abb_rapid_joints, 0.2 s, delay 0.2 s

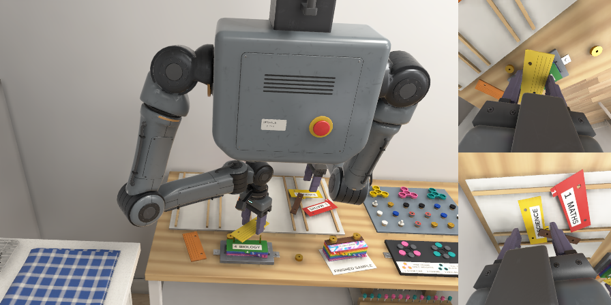R joints 5 -6 4 85 -2 -90 81, 461 -208 825, 0 10 -99, -99 -14 -1, 62. L joints -14 19 -53 115 -8 -92 19, 175 31 850, 0 0 -100, -70 -71 0, 49. Torso joints 559. Base. Camera -809 143 1692, 86 -2 -51, 0 -100 5
T_ROB_R: MoveAbsJ [5.2,-5.7,3.9,84.5,-2.2,-89.9,80.9], vmax, fine, tool0;
T_ROB_R: g_MoveTo 62.2;
T_ROB_L: MoveAbsJ [-13.9,19.3,-53.2,115.5,-7.5,-91.9,18.5], vmax, fine, tool0;
T_ROB_L: g_MoveTo 49.1;
Set_torso [558.6];
Set_base [0.0,0.0,0.0];

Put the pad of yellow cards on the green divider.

T_ROB_R: MoveAbsJ [5.1,-5.7,3.8,84.7,-2.2,-90.0,80.9], vmax, fine, tool0;
T_ROB_L: MoveAbsJ [-16.4,20.6,-51.0,117.2,-27.2,-91.2,-0.3], vmax, fine, tool0;
T_ROB_L: g_MoveTo 44.1;
